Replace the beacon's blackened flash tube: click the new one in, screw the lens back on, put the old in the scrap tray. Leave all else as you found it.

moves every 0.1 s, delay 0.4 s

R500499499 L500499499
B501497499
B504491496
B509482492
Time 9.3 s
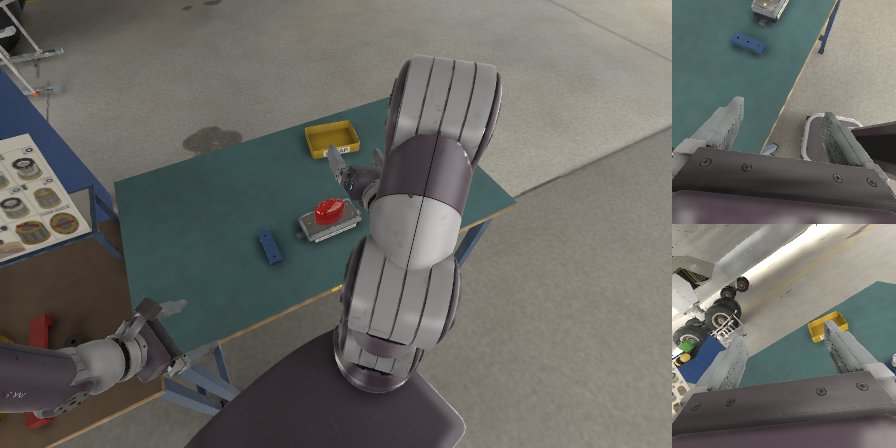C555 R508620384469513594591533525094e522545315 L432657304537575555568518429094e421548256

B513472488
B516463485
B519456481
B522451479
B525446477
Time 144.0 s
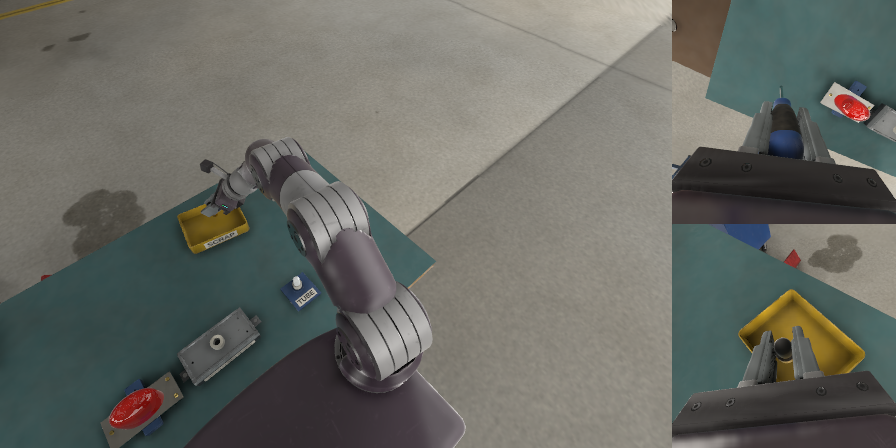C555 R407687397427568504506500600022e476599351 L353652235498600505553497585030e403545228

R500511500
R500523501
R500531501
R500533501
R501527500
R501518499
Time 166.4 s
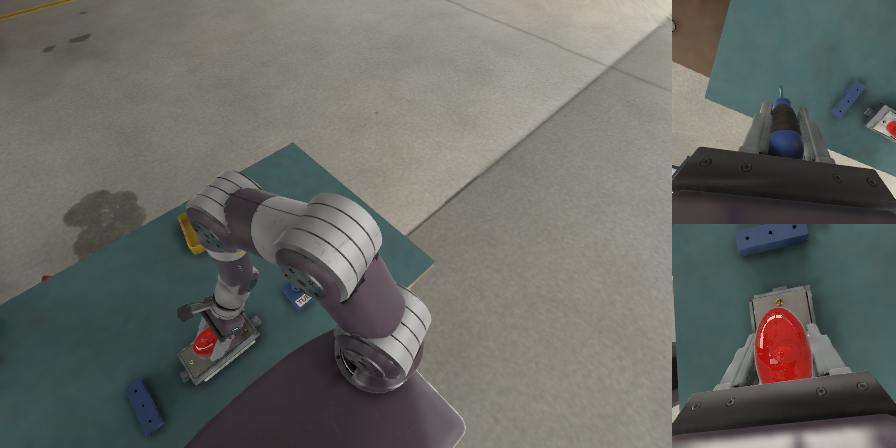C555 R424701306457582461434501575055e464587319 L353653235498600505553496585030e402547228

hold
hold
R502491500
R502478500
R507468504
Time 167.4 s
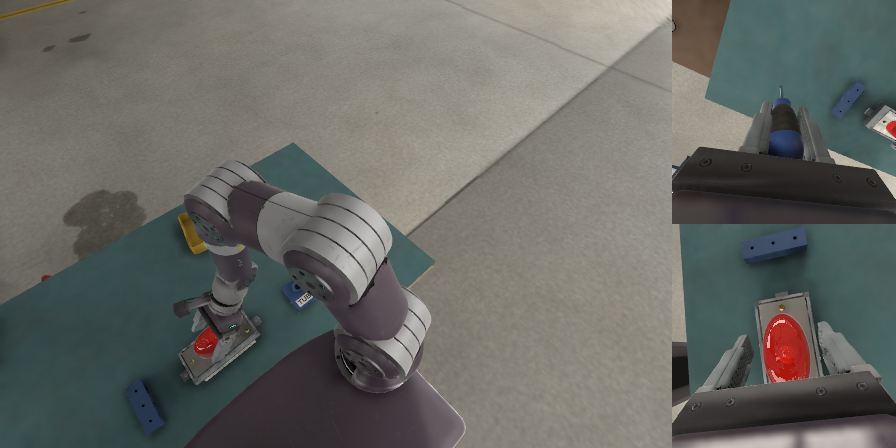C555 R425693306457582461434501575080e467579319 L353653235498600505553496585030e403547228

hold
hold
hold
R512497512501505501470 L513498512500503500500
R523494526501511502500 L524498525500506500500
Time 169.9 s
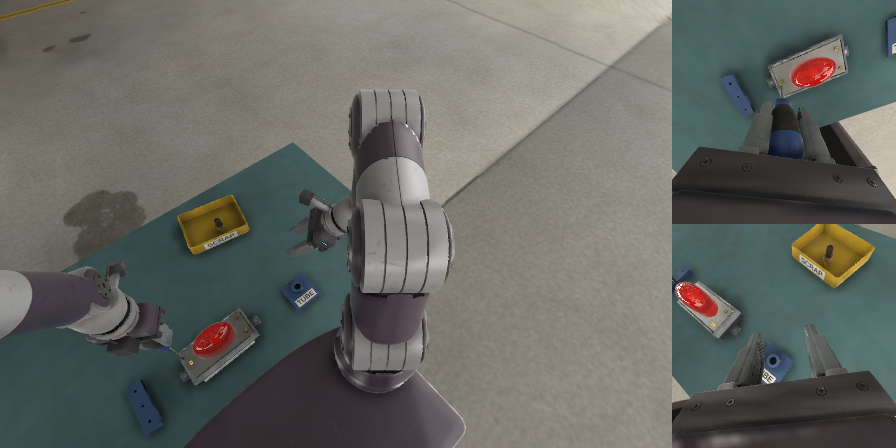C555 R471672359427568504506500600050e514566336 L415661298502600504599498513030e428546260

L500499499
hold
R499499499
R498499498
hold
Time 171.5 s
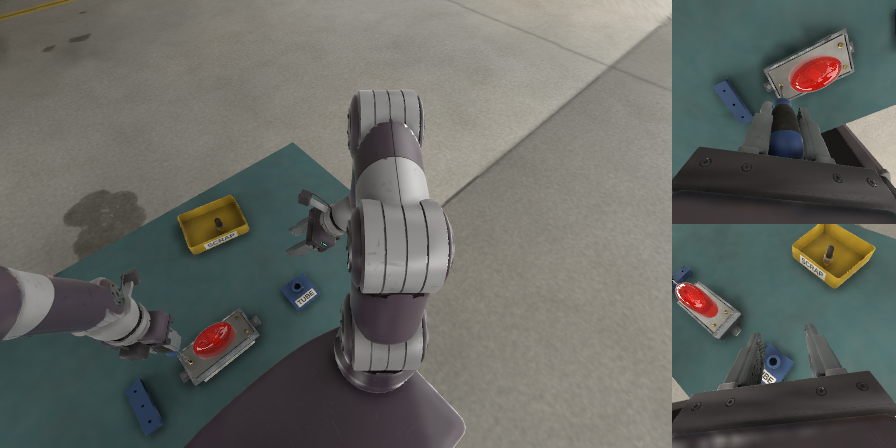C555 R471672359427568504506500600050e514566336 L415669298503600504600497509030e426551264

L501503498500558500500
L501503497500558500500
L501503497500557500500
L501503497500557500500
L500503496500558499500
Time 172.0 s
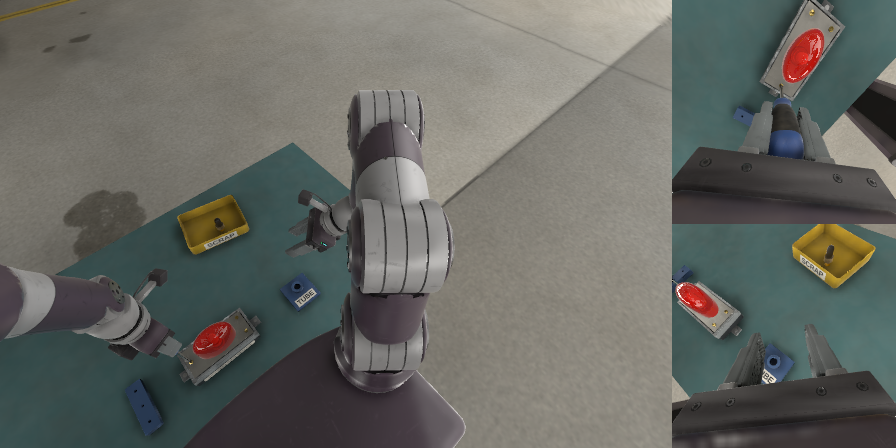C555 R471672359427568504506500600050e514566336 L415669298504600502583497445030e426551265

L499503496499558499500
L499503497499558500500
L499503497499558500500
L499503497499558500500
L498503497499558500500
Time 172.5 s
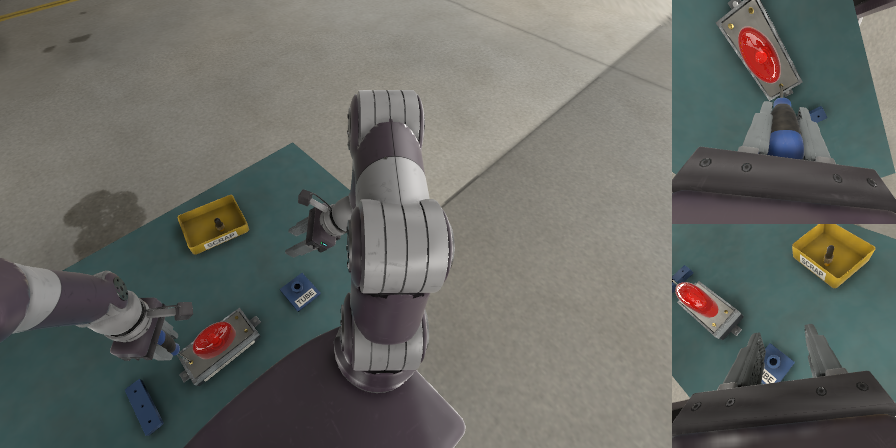C555 R471672359427568504506500600050e514566336 L415669297503600497490497401030e426552266

L498503497499558500500
L498503497499557500500
L498503498499558501500
L498503498499558501500
L498503499499558501500
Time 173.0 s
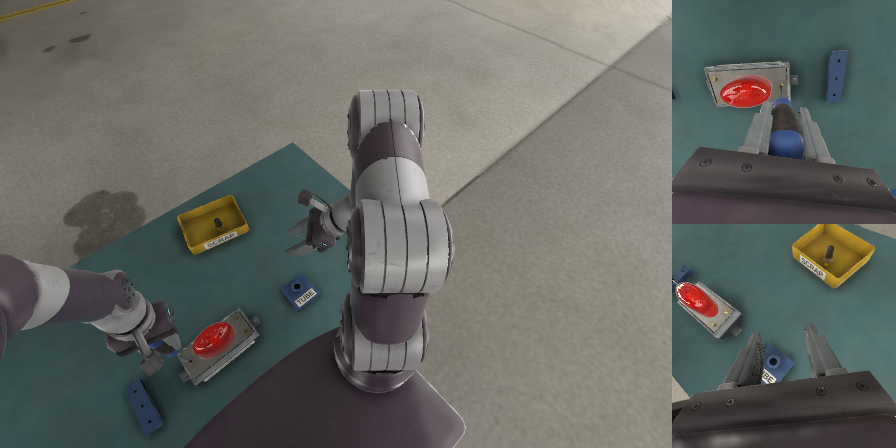C555 R471672359427568504506500600050e514566336 L415669297498600495407497464030e427552266

L498503499500557501500
L498503499500557500500
L498503500499558501500
L499503500499554501500
L499503500500533501500
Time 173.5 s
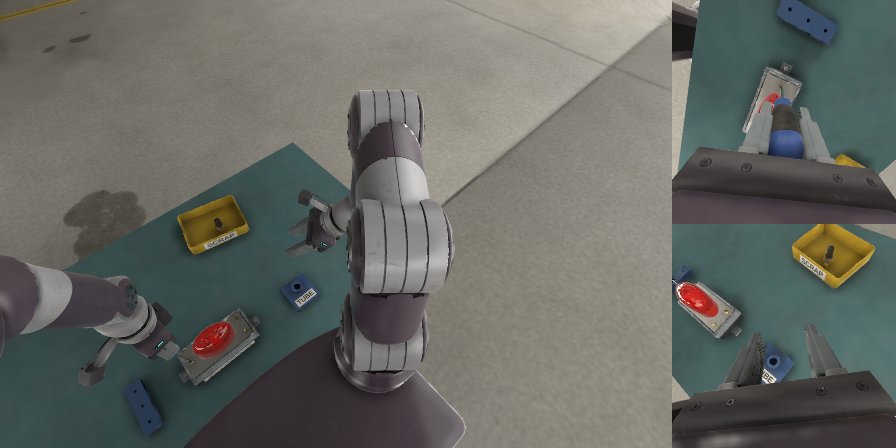C555 R471672359427568504506500600050e514566336 L414669297495600499425496566030e428551266

L499503499500512501500
hold
hold
L498500498
L498496498500495500500
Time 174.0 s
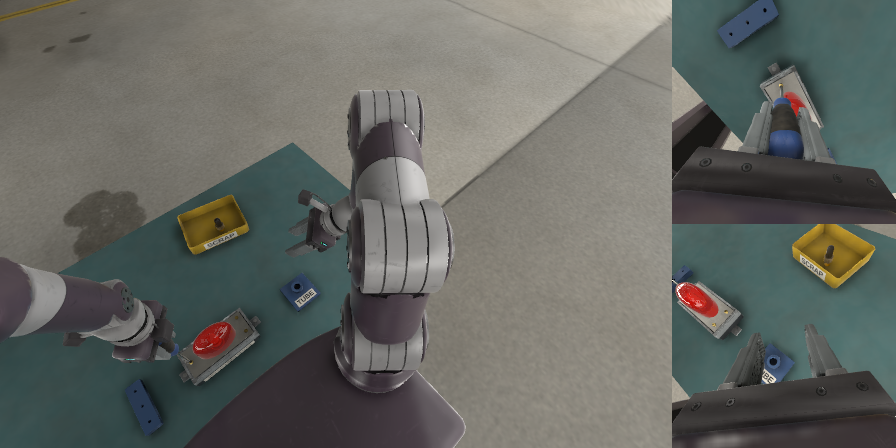C555 R471672359427568504506500600050e514566336 L414669298496600503498497600030e427550266

L498495498500475500500
L500497497501454500500
L501499497501445500500
L501499497500443500500
L501499497500443499500
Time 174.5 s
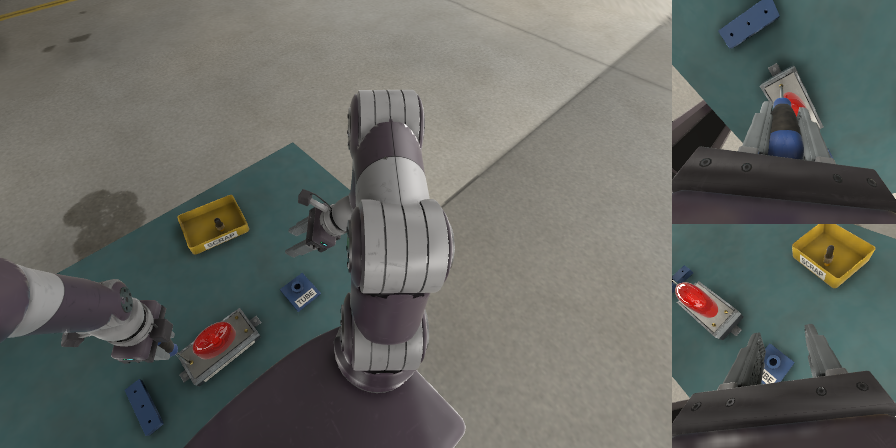C555 R471672359427568504506500600050e514566336 L414668297496600502491497600030e428550265

L501499497500443499500
L501500498500443500500
L502500498500443500500
L502499498501443500500
L502499498501443500500
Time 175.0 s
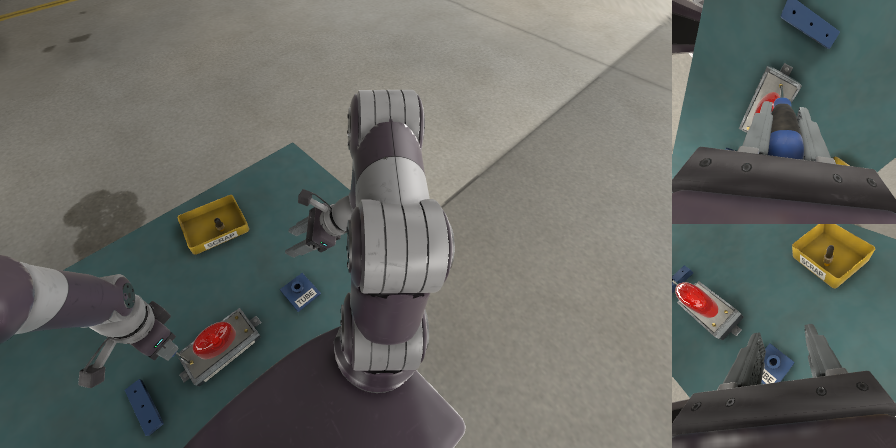C555 R471672359427568504506500600050e514566336 L414668297496600498409497542030e428550265

L502499499501443500500
L501499500500443499500
L501499500500444499500
L501500500501444500500
L501500500501443500500
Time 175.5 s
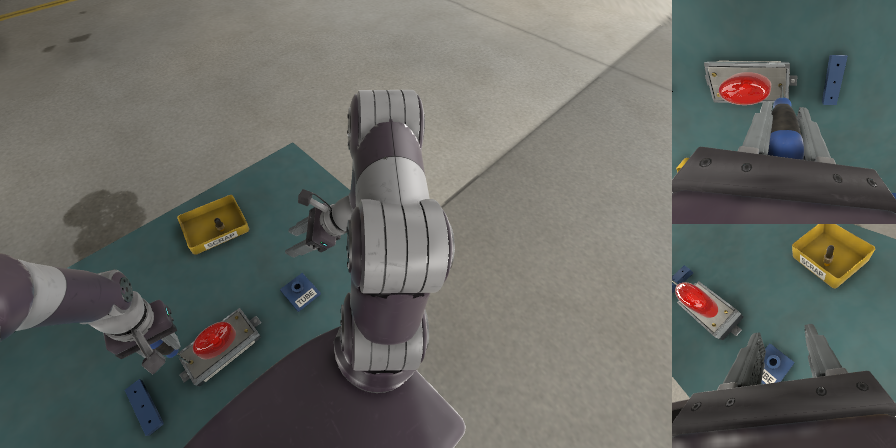C555 R471672359427568504506500600050e514566336 L415668296500600495421497439030e427551266

L500499500501443500500
L500498500500443500500
L500499500500443500500
L500500500501443500500
L499499500501443500500
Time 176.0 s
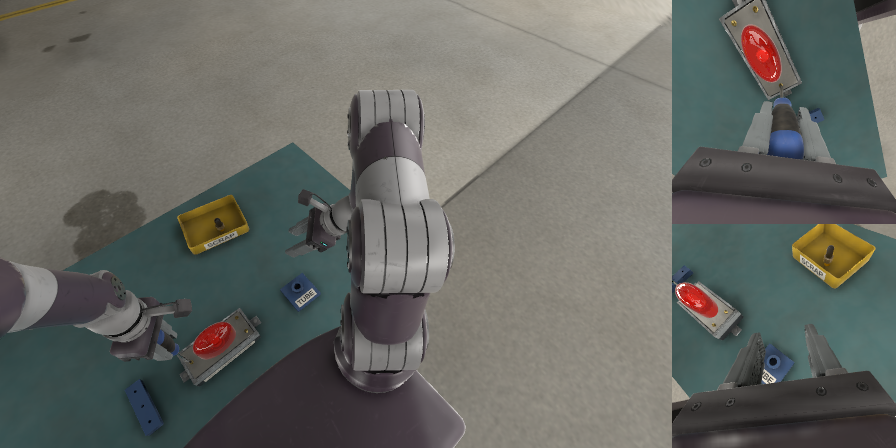C555 R471672359427568504506500600050e514566336 L416668297505600498517497402030e426551265

L499498499500443500500
L499499499500447500500
L499503499500467500500
L500505499
L500503499
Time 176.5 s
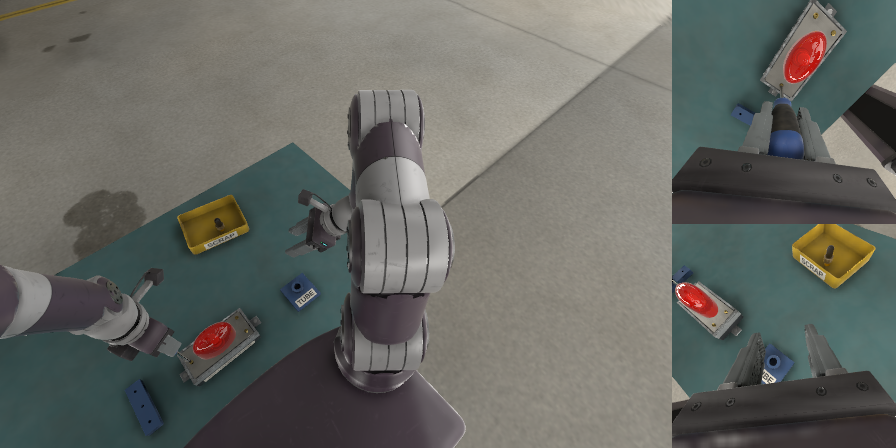C555 R471672359427568504506500600050e514566336 L415668298504600503595497470030e426550265

L500502498501500500500
hold
hold
L500502499500525501500
L501502499500549501500
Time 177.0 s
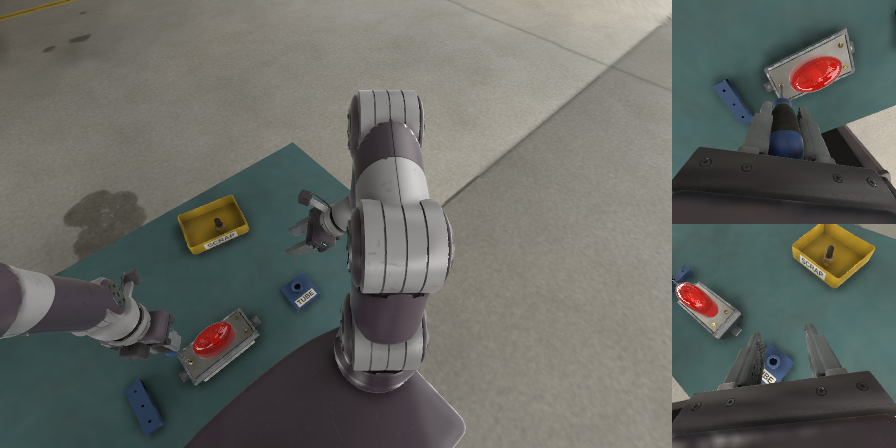C555 R471672359427568504506500600050e514566336 L415669298503600504599497510030e425550266

L501502498500557501500
L501502497500558501500
L500501497500559500500
L500501497500559500500
L500501497500558501500
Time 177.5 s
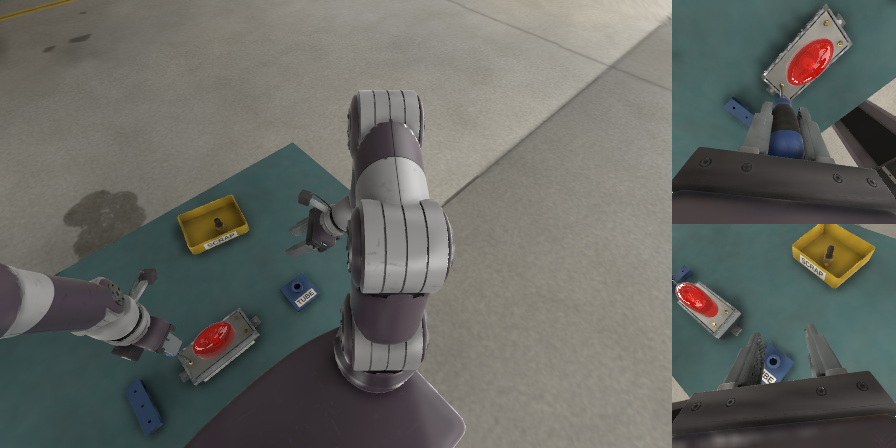C555 R471672359427568504506500600050e514566336 L415669298504600503593497465030e425551265

L500501497500558501500
L499501497499558500500
L499501497499558500500
L499501497500558500500
L498501497500558500500
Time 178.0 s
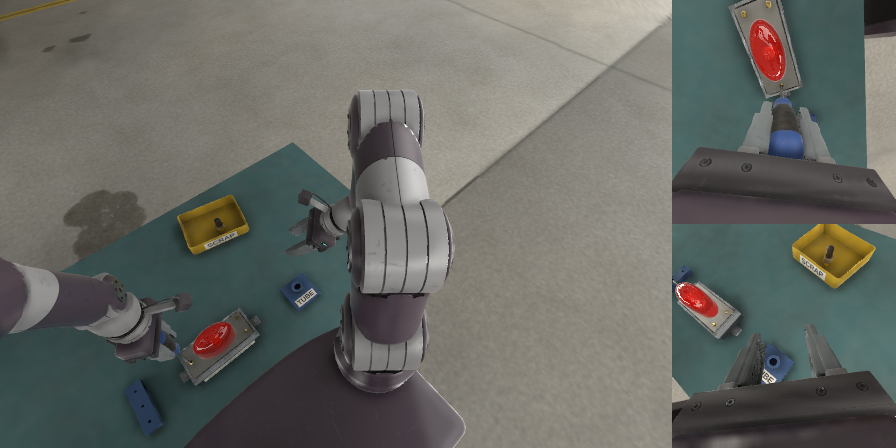C555 R471672359427568504506500600050e514566336 L415669297504600498511498401030e426552266

L498501498499558501500
L499501498499558501500
L498501498500558501500
L498501498500558500500e502502497
L498501499499558501500
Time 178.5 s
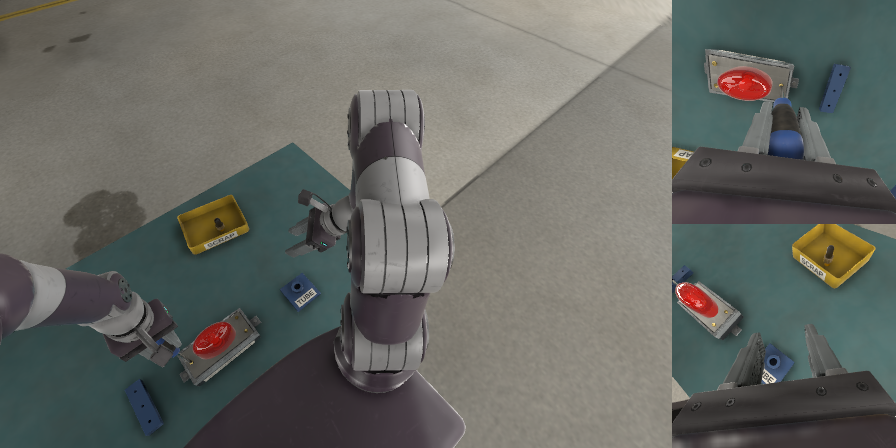C555 R471672359427568504506500600050e514566336 L415669297500600496417498444030e426552267

L499501499500558501500
L499501499500559501500
L499501500499558501500
L498502500499558501500
L498501500500554501500
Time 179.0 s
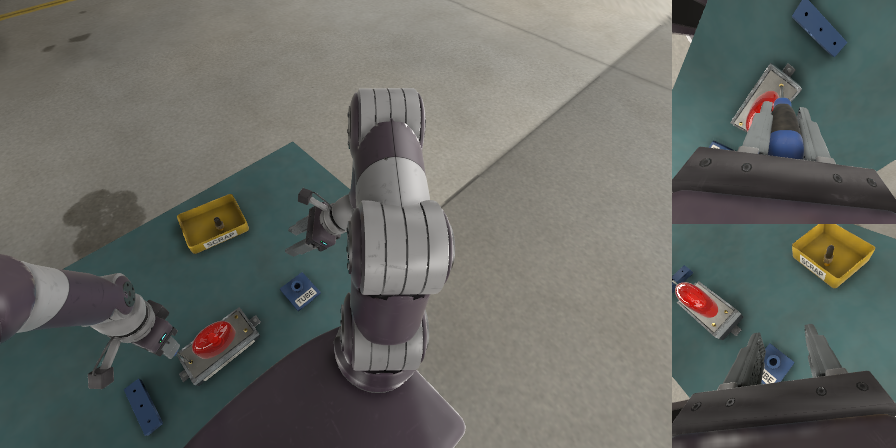C555 R471671359427568504506500600050e514565336 L414668297496600498412497548030e428551266

L499498499500534501500
L499496499500508501500
L499496498500478501500
L499497497500455500500
L500498496500445500500
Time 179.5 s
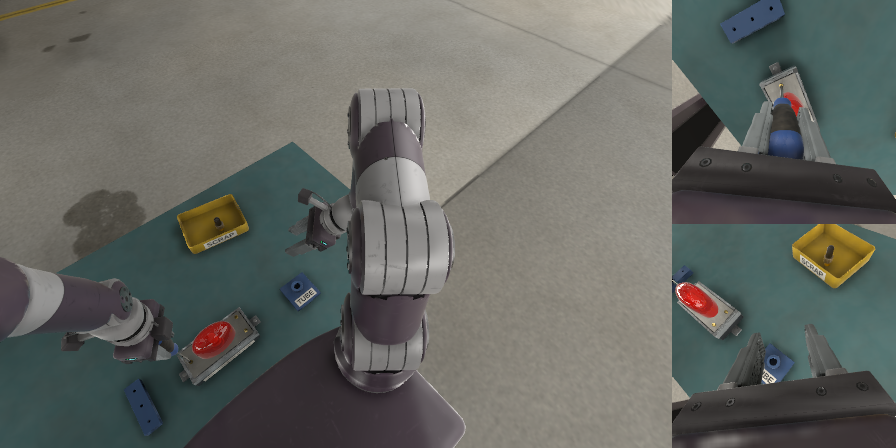C555 R471671359427568504506500600050e514565336 L414668297496600503494497600030e427550265

L501499497500442500500
L501499497500443500500
L501500497501443500500
L502499498501443500500
L502499498501443499500
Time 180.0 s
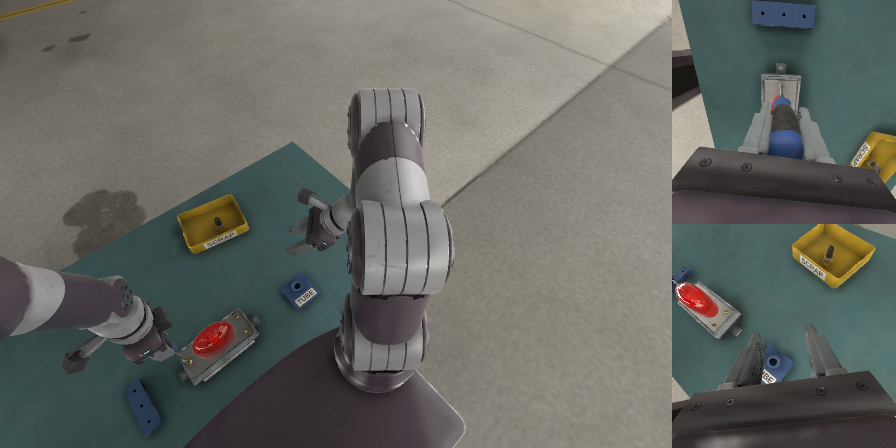C555 R471671359427568504506500600050e514565336 L414667297495600500436497577030e428549265

L502499498501443499500
L502499498500443499500
L502499499500444500500
L502500500500444500500
L502500500501443500500
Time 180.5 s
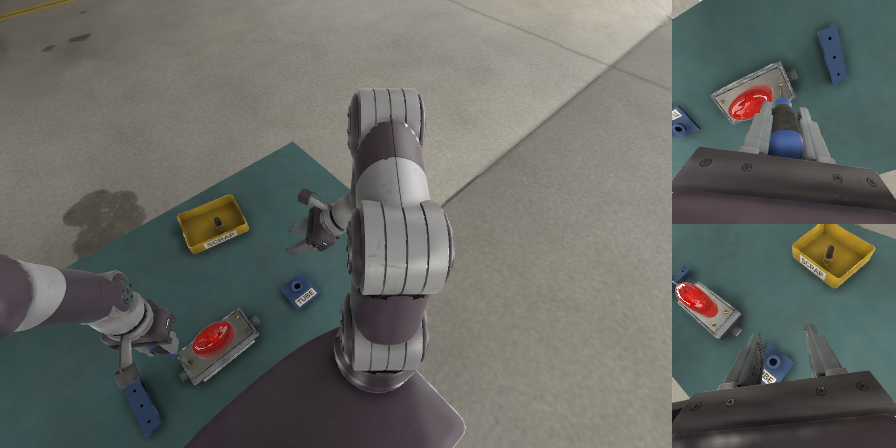C555 R471671359427568504506500600050e514565336 L415667296498600496402497478030e428550265

L501499500501443500500
L501498500501443500500
L500499500501443500500
L500499500501443500500
L500499500500443499500
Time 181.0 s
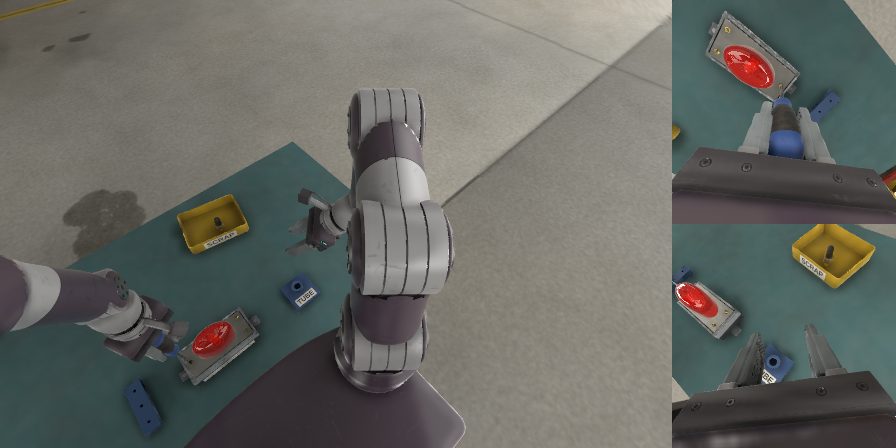C555 R471671359427568504506500600050e514565335 L416668297503600496474497404030e427551265

L499499501500443499500
L499499501501443500500
L499499500501443501500
L499500499500447500500
L499502498500467500500
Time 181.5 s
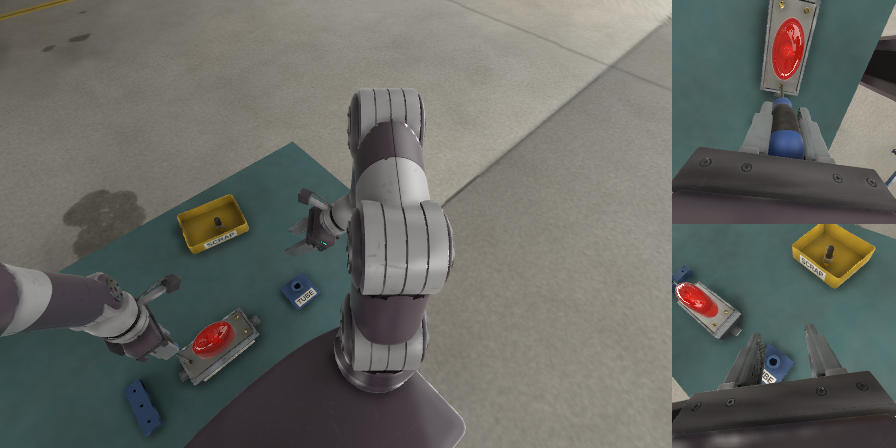C555 R471671359427568504506500600050e514565336 L416667298505600501573497432030e426550265

L500504498
L500503499
L500502499500500500500
hold
hold
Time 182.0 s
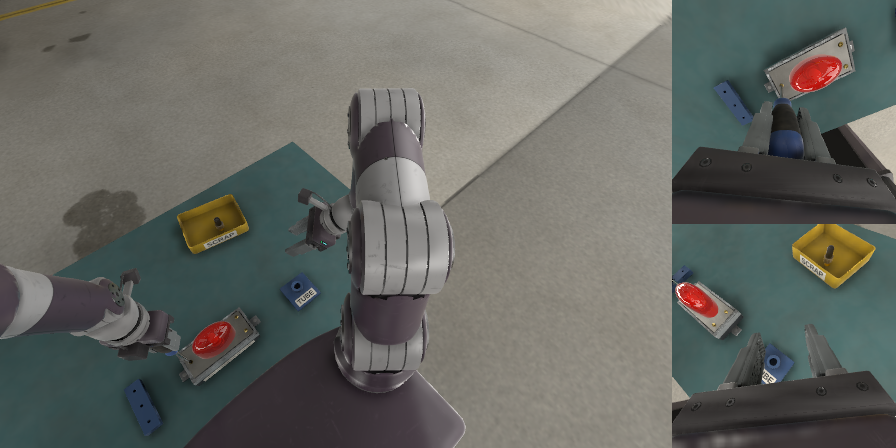C555 R471671359427568504506500600050e514565336 L415668298502600504600497509030e426550265

L500502498500525500500
L500503497500549500500
L501503497500557500500
L501503497500558500500
L500503497500558500500
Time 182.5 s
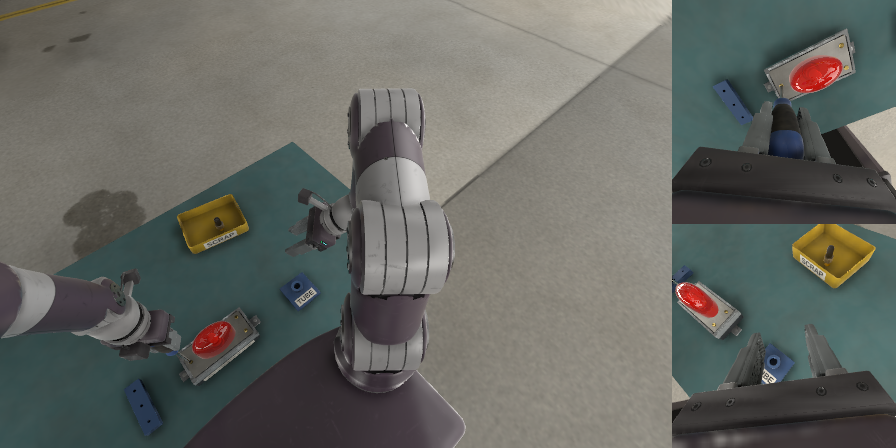C555 R471671359427568504506500600050e514565336 L415668298502600504600498505030e426550265

L500503496500558500500
L500503497500558501500
L500503497499559501500
L499503497499559501500
L499503497500558500500
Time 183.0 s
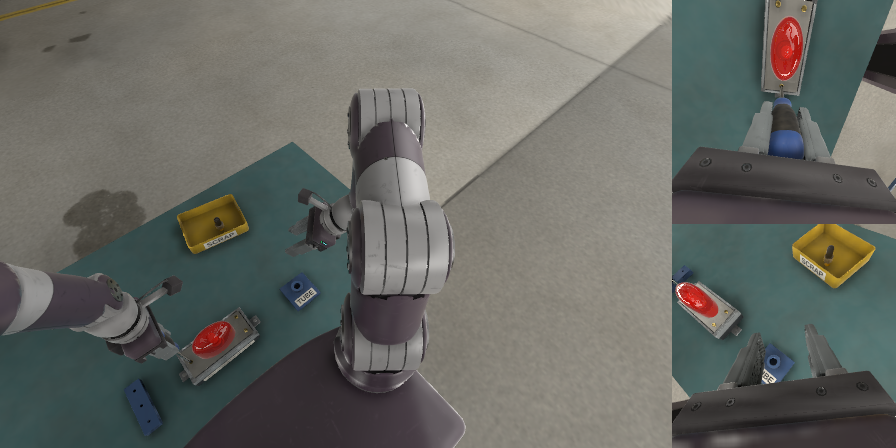C555 R471671359427568504506500600050e514565336 L415668298505600500553497415030e425551266

L498503497499558500500
L498503497499559500500
L498503497500558501500
L498503498500558501500
L498503499499558501500
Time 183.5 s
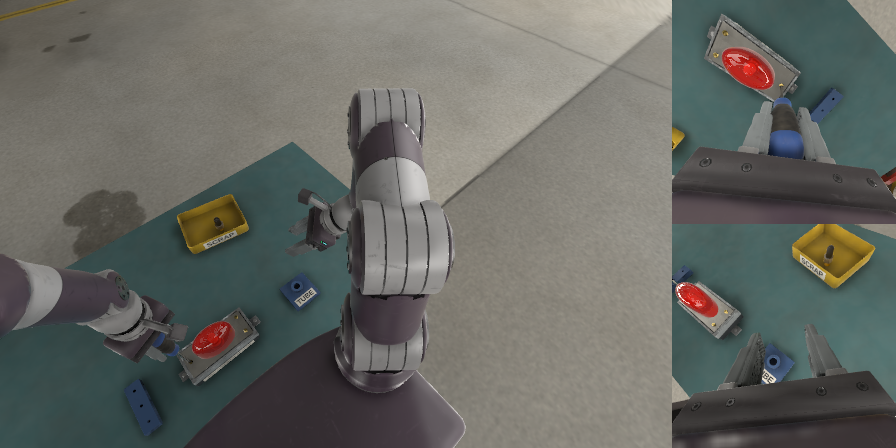C555 R471671359427568504506500600050e514565336 L415668297502600496449497414030e426551266

L498503499499558501500
L498503499500558501500
L498503499500558501500
L498503499500559501500
L498503500499559501500
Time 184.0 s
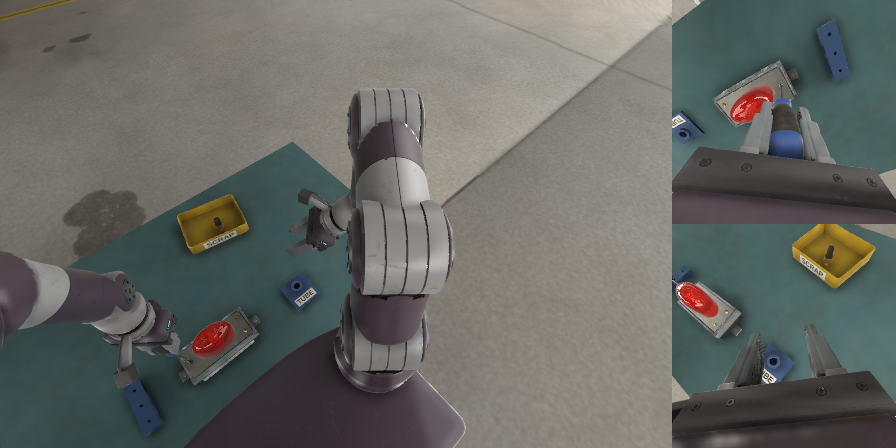C555 R471671359427568504506500600050e514565336 L414669297497600496400497506030e427551267

L498503500500558501500
L498503500500554501500
L498500499500534501500
L499497499500508501500
L499497498500479501500
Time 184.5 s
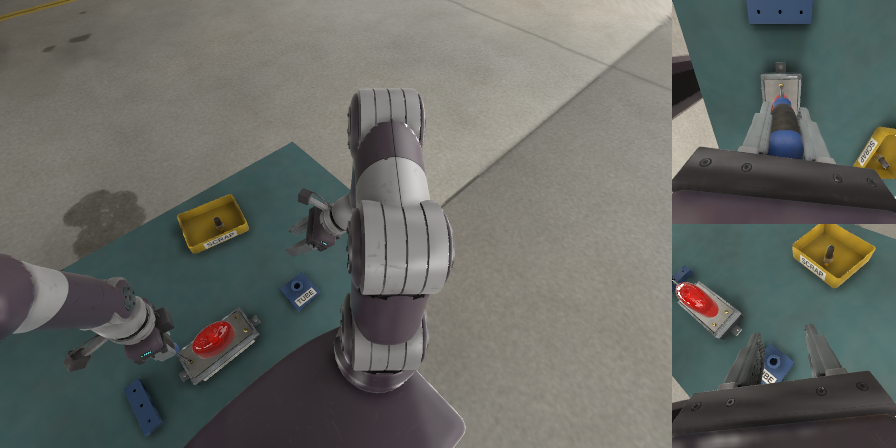C555 R471671359427568504506500600050e514565336 L414669297495600501459497591030e427550266

L499498497500455501500
L500499497501445500500
L500499497501443500500
L501499497500443500500
L501499497500443499500
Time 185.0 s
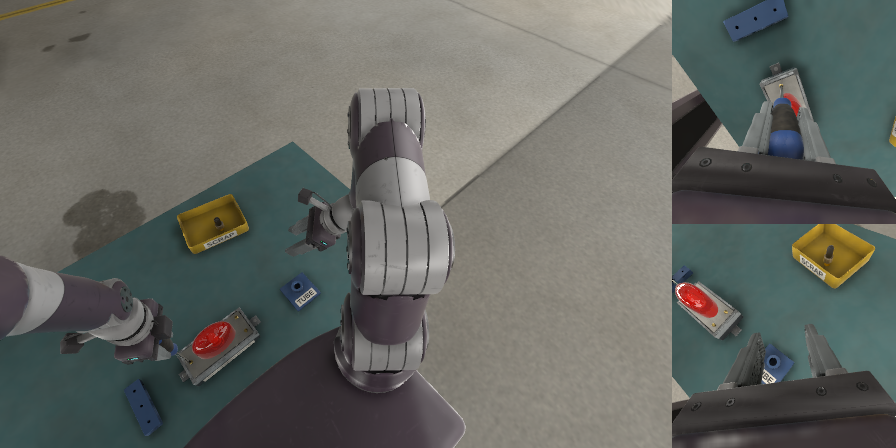C555 R471671359427568504506500600050e514565335 L414668297495600502474497597030e427549265

L502500497500443499500
L502500498500443500500
L502500498500443500500
L502499498500443500500
L502499498500443500500
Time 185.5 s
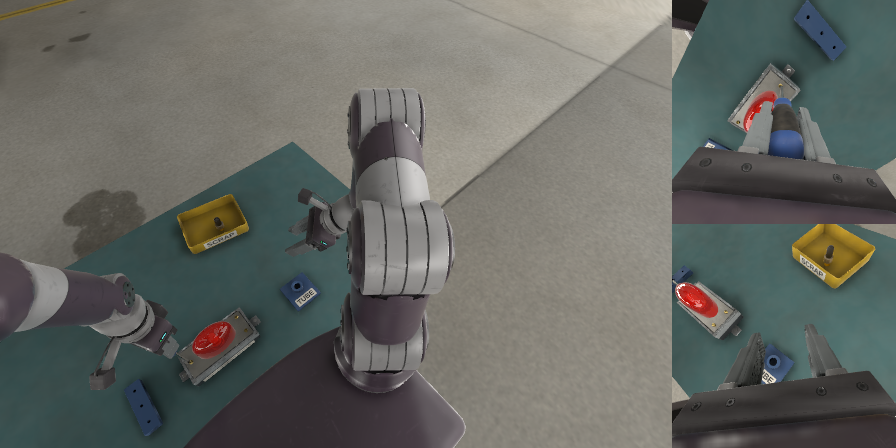C555 R471671359427568504506500600050e514565335 L414668296496600497403497522030e428550266

L501500499501443500500
L501500500501443500500
L501499500500443500500
L501499500501443500500
L500499500501443500500
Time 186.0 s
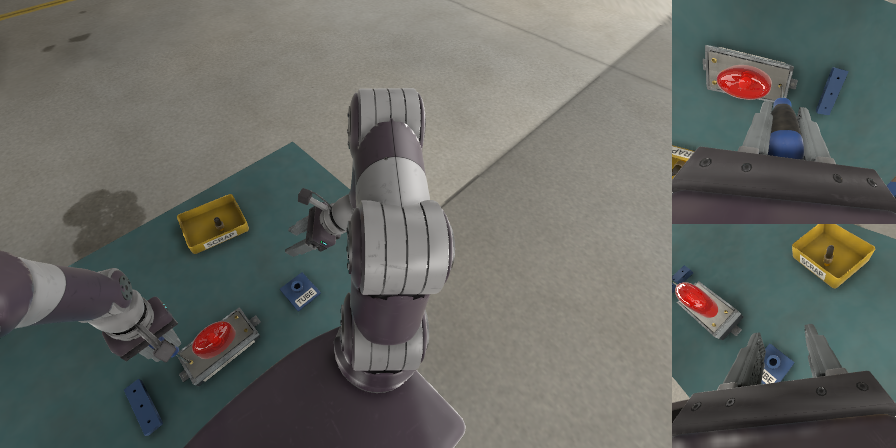C555 R471671359427568504506500600050e514565335 L415668296501600495435497424030e427551266

L500499500501443500500
L500499500501443500500
L499499500501443500500
L499499500501443499500
L499499500500443500500
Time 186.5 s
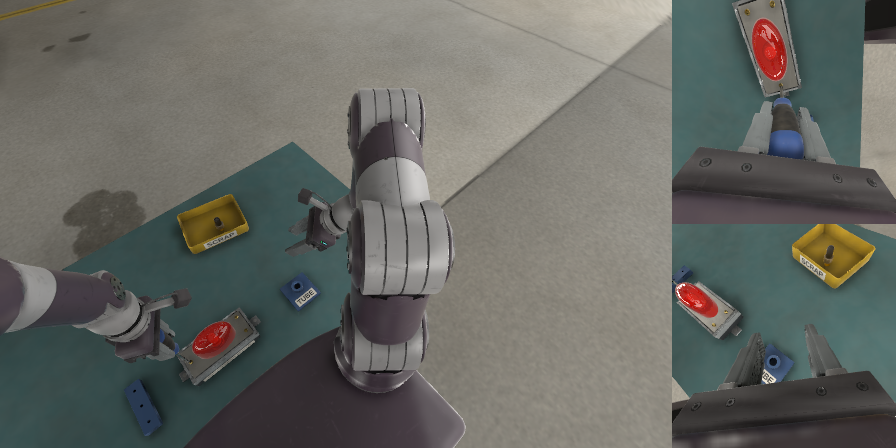C555 R471671359427568504506500600050e514565336 L416668297505600499538497408030e426551266

L498499500500447500500
L499499499501468500500
L500499498500489500500
hold
hold
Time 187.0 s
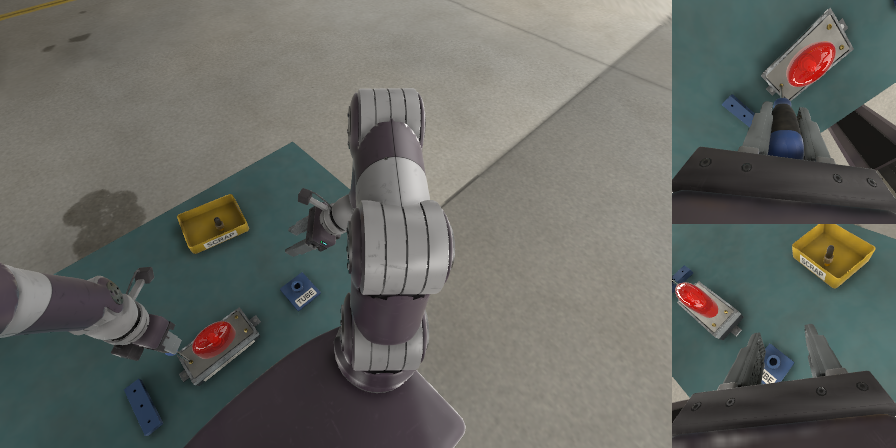C555 R471671359427568504506500600050e514565336 L415668298503600504599497490030e426550265

L500502499
L501504499
L500503499
hold
L500502499501500500500
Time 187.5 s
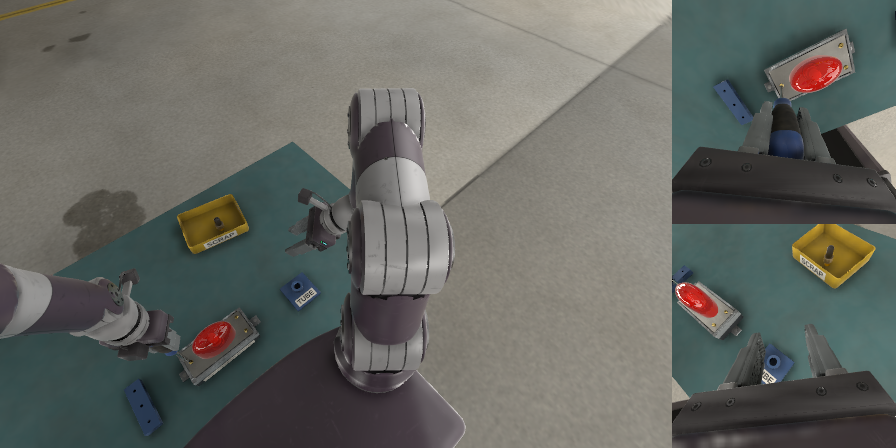C555 R471671359427568504506500600050e514565336 L415668298502600504600497509030e426549265

hold
L500502499501504500500
L500502498500524500500
L501503498500546500500
L501503497500555500500
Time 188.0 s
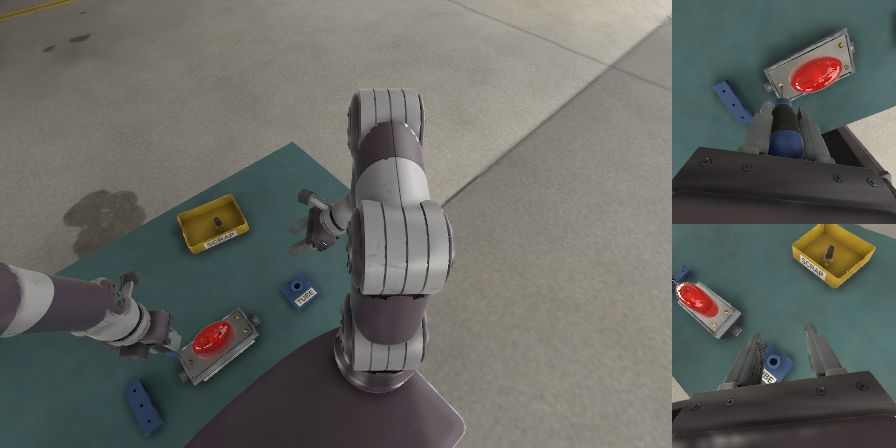C555 R471671359427568504506500600050e514565336 L415669298502600504600497510030e425550266

L501503497500557500500
L500503497500558500500
L500503497500558500500
L500503497500558501500
L500503497500558501500
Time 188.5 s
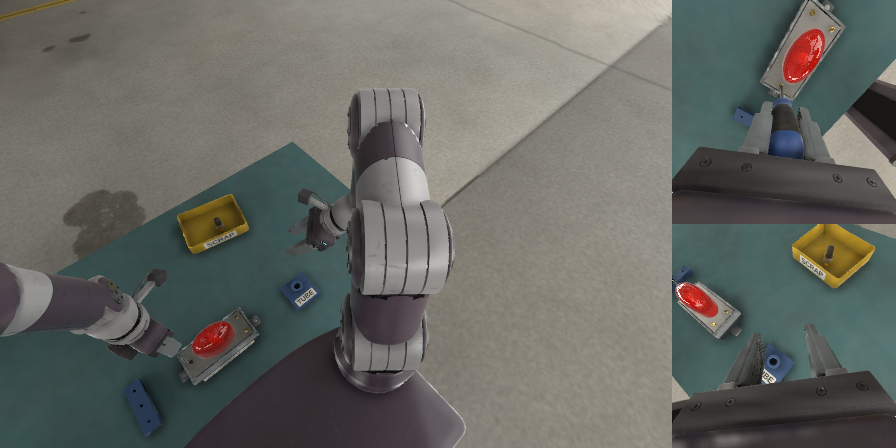C555 R471671359427568504506500600050e514565336 L415669298505600502584497445030e425550266

L499503497499558500500
L499503497499558500500
L499503497500558500500
L499503497500558500500
L499503497500558501500
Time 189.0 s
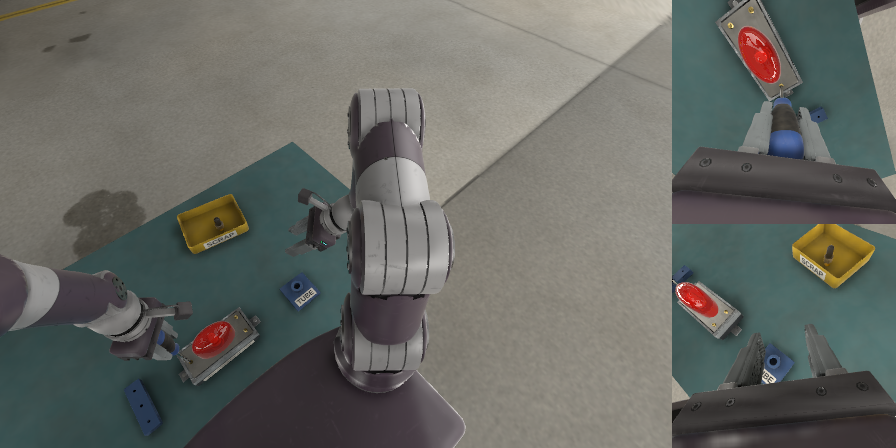C555 R471671359427568504506500600050e514565336 L415669297503600497490497401030e426551266

L499503498499558501500
L498503498499558500500
L498503498499558500500
L498503498499558500500
L498503499500558501500
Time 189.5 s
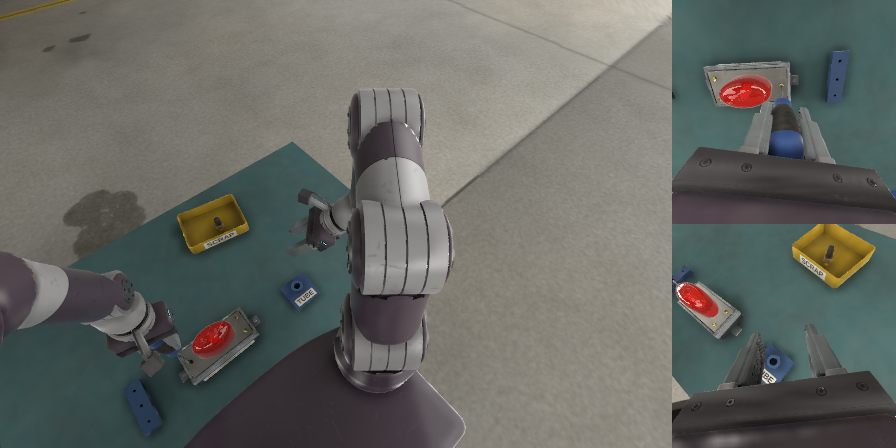C555 R471671359427568504506500600050e514565336 L415669297498600496407497463030e427551267

L499503499500558501500
L499503499499558501500
L498503500499558501500
L498502500500554500500
L498500499500533501500
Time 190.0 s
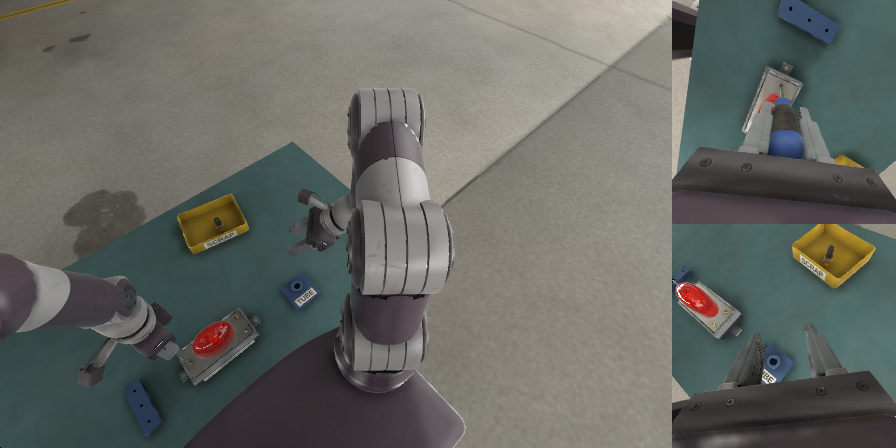C555 R471671359427568504506500600050e514565336 L414669297495600500425497565030e427550266

L499497498500508501500
L499496498500479501500
L499497497500455501500
L500499497500445500500
L501499497500443500500
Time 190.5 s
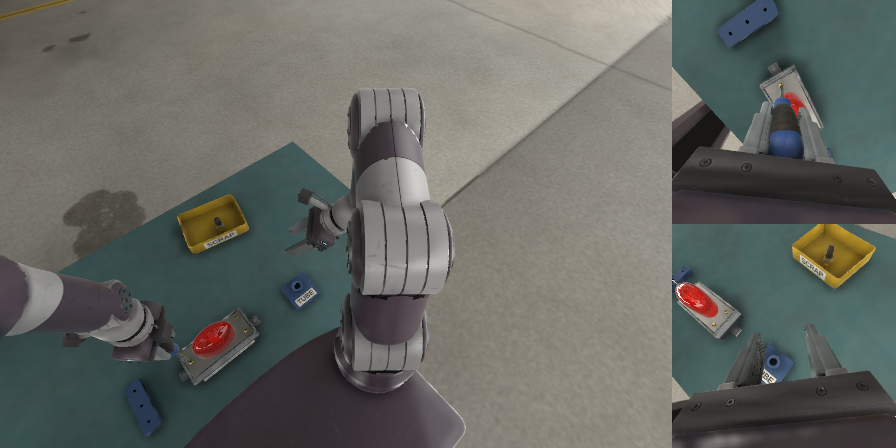C555 R471671359427568504506500600050e514565336 L414669297496600503497497600030e427549266

L502499497500443500500
L502499497501443500500
L502500498501442500500
L502500498501443499500
L501499498501443499500
